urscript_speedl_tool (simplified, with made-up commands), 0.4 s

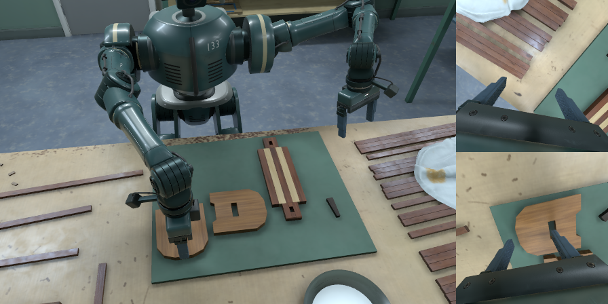R -103 683 396, 0 100 0, -18 0 98, 76. L 365 637 726, 17 98 -12, -84 8 -54, 100. Base. Camera 735, 0 72 70, 100 0 0

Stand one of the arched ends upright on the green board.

right: speedl(in_tool([0.002, 0.003, 0.013, 0.00, -0.02, 0.02]), a=5)
right: rq_move(79)
left: speedl(in_tool([0.000, 0.000, 0.000, 0.00, 0.00, 0.00]), a=5)
left: rq_move(23)
set_base([0.000, 0.000, 0.000])
